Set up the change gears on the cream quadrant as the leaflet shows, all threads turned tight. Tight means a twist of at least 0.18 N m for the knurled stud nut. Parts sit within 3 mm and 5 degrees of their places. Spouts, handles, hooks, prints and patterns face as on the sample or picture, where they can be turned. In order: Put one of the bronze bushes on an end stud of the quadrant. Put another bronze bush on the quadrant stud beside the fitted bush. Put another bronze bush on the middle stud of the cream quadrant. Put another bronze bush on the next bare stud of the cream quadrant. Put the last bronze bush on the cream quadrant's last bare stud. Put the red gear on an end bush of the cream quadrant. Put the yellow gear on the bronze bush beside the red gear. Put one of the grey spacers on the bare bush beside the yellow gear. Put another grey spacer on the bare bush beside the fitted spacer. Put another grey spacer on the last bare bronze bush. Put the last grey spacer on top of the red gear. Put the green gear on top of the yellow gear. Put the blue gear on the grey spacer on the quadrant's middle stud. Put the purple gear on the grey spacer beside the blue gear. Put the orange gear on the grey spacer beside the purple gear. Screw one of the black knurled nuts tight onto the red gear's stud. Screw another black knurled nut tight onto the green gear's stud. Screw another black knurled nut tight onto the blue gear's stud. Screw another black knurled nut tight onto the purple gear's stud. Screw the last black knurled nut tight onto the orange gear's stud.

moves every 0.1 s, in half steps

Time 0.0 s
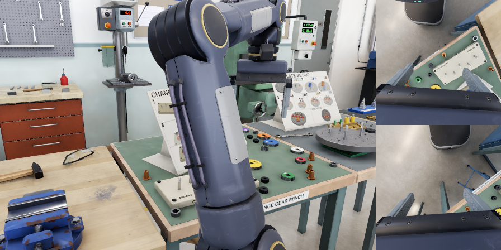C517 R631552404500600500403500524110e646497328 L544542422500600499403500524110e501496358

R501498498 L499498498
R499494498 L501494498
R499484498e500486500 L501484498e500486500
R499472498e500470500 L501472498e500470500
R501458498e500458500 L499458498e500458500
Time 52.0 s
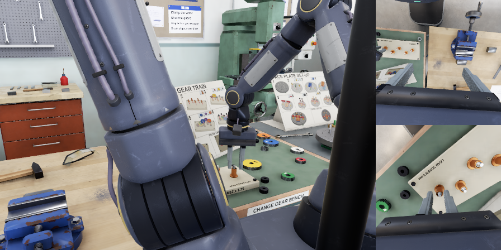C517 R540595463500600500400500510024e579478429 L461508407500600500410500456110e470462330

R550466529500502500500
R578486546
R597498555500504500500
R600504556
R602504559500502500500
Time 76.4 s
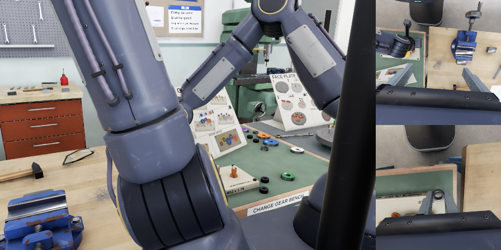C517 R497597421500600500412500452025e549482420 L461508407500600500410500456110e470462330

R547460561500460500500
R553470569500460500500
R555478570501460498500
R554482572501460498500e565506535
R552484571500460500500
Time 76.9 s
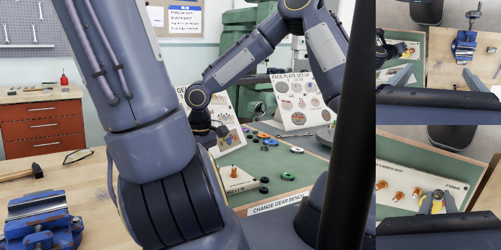C517 R510590440500600500435500424025e567480428 L461508407500600500410500456110e470462330

R550490566500460500500
R541496553500462500500
R529506537502462501500
R515512519502464501500
R508510507500476500500
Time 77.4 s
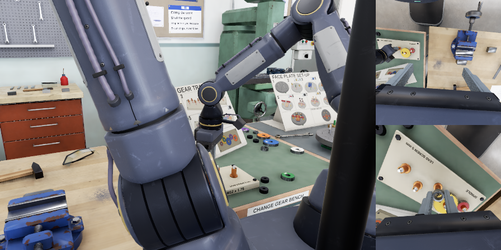C517 R518592451500600500464500407025e576483434 L461508407500600500410500456110e470463330

hold
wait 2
R501500498
hold
R499500498
hold
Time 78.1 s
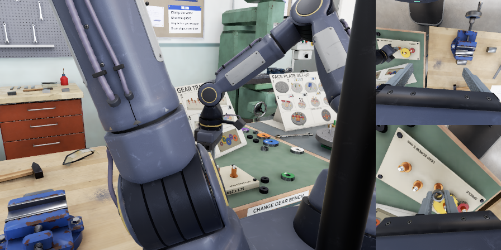C517 R518592451500600500465500406025e577484434 L461508407500600500410500456110e470463330

R501500498
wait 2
R501506498
R501512498
R501516498
R501516498
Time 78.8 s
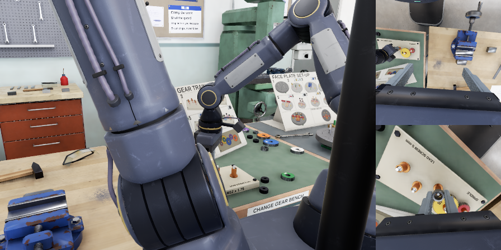C517 R517594451500600500465500406025e575485435 L461508407500600500410500456110e470463330

R501514498
R502514499
R502520499
R502524499
R501522498
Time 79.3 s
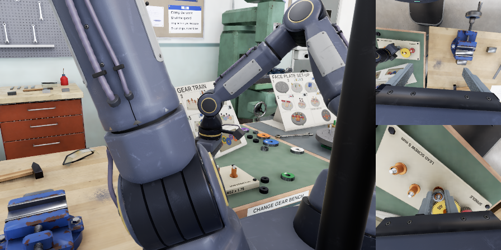C517 R518600451500600500465500406025e573487437 L461508407500600500410500456110e470463330

R501520498
hold
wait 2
R502500499500500500510
R502500499500500500509
hold
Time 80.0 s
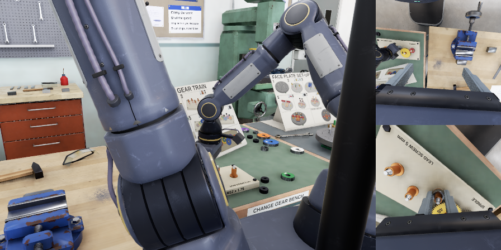C517 R517602450500600500465500406025e572488438 L461508407500600500410500456110e470463330

hold
hold
hold
R500486500
R500464500
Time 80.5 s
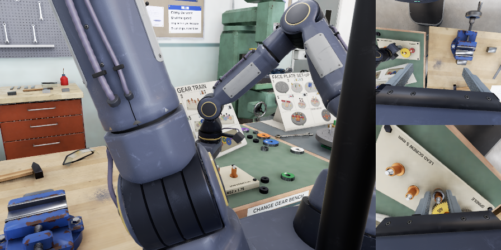C517 R517601451500600500465500406034e572488438 L461508407500600499410500456110e470463330

R508446502502496501507
R524436505500492500500
R549446516500488500500
R579470529500488500500
R600490535500486500500
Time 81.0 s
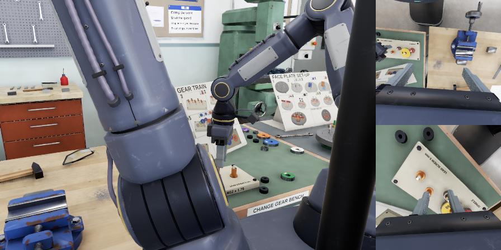C517 R530589455500600500473500404041e585481433 L461508407500600500410500456110e470463330

R607500539500486500500
R611506540500486500500
R609508540500486500500e569502493
R607506539501484498500
R608506537501484498500
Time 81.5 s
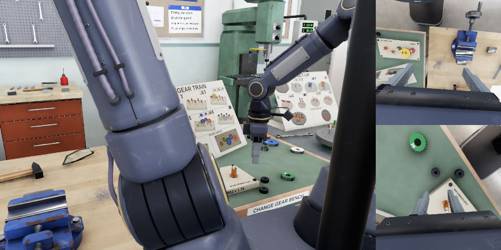C517 R558590466500600500487500401041e603480430 L461508407500600499410500456110e470462330

R605506539500486500500
R605506539500486500500
R609506540500486500500
R610508538500486500500
R607508539501486498500
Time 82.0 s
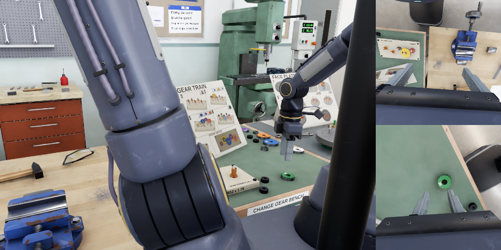C517 R587593477499600500499500400041e616482426 L461508407500600500410500456110e470462330

R607506539501484498500
R605506539500484500500
R609506540502486501500
R609506540502486499500e543532502
R607506539501484498500
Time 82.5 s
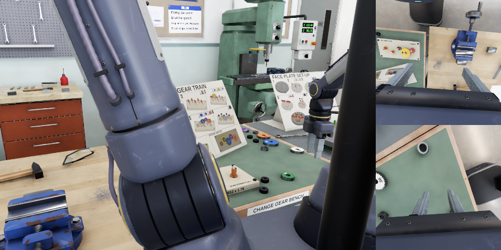C517 R615595488500600500512500401041e626488426 L461508407500600500410500456110e470462331

R603508538500484500500
R598510537500486500500
R582512528501486498500
R557516519502486499500
R531512509502488501500
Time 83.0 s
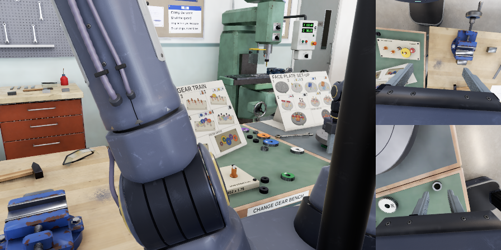C517 R636598496499600500525500403041e634498429 L461508407500600500410500456110e470463331

R512504503
hold
hold
R499498498
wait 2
R497496497
hold
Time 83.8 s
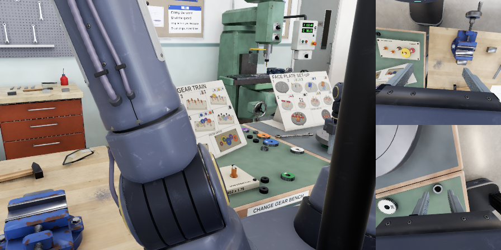C517 R636599496499600500527500404041e635499429 L461508407500600499410500456110e470463331

hold
hold
R498512499
R498526499501500498500
R498536499
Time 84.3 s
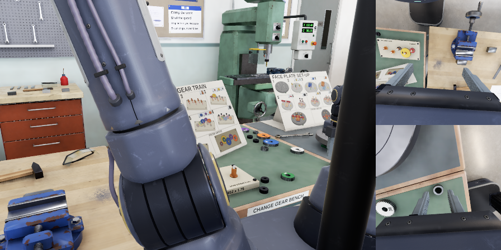C517 R636602496500600500527500404041e635500430 L461508407500600499410500456110e470463331

R501534498500500500488
R499530498
R501520498
R499512498
hold
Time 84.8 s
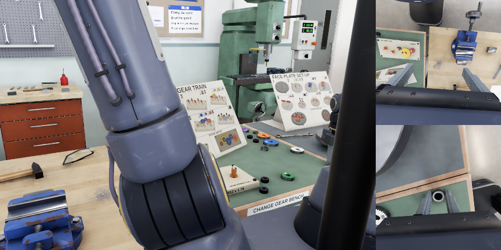C517 R636609496500600500527500404029e636504432 L461508407500600499410500456110e470463331

hold
R499496498500500500471
hold
hold
hold
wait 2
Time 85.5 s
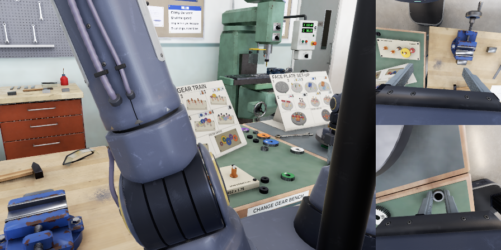C517 R636609496500600500527500404025e636504432 L461508407500600499410500456110e470463331

R499476498
R493454496
R470438489
R443440480500502500500
R418454472
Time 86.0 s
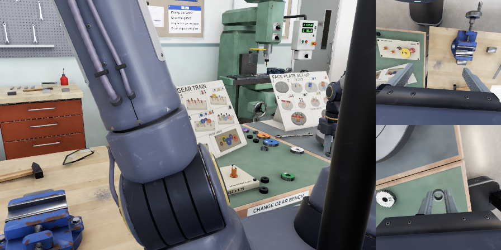C517 R628597494500600500526500403025e633496429 L461508407500600499410500456110e470463331

R401472467500502500500
R393484465500502500500
R390488464
R392490465500502500500e468480501
R392490465
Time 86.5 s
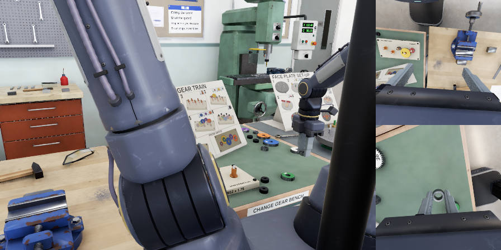C517 R600593485500600500524500403025e624487427 L461508407500600499410500456110e470463331

R393490465
R391490466499502502500
R391490466
R392490465500502500500
R392490465
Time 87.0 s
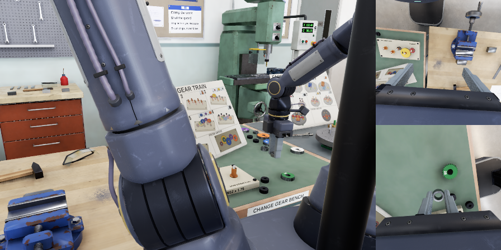C517 R575591478500600500523500403025e613484430 L461508407500600499410500456110e470463331

R393490465500502500500
R393490465
R393492465
R393492467500502500500
R393492467e443512523
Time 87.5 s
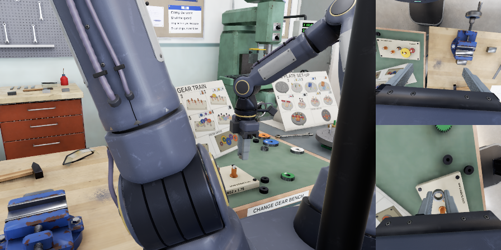C517 R543589468501600500521500402025e598484434 L461508407500600499410500456110e470463331

R399494469499502502500
R407500469
R431510478
R460518486500502500500
R485514494
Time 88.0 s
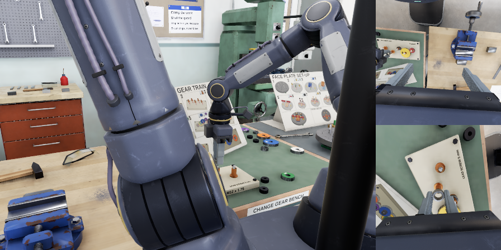C517 R525592463500600500520500402025e585487439 L461508407500600500410500456110e470462330

R497504497
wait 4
R502498499
hold
hold
hold
R502506499
R502514499
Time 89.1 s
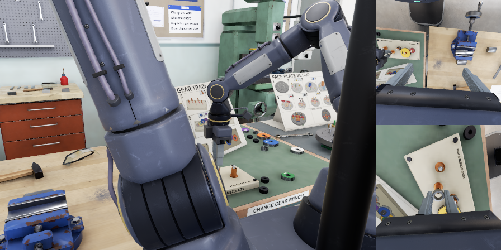C517 R525592463500600500520500402025e585488439 L461508407500600500410500456110e470462330

R501518498
R501516498
R501514498
R501514498
R501520498
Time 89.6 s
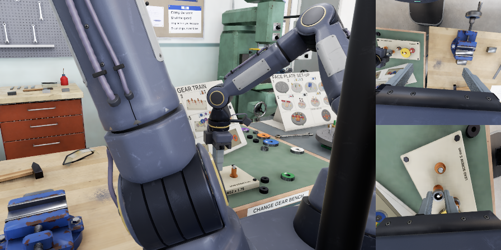C517 R525597463500600500520500402025e583490441 L461508407500600500410500456110e470462330

R502524499
R502524499
R501520498
R501510498
hold
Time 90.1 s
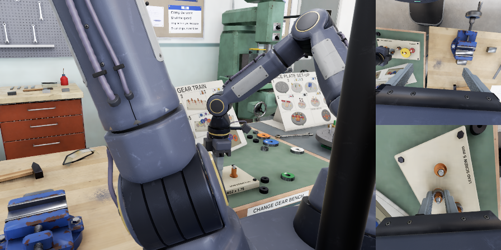C517 R525602463500600500520500402025e582493443 L461508407500600500410500456110e470462330

hold
R502500499500500500510
R501500498500500500509
hold
hold
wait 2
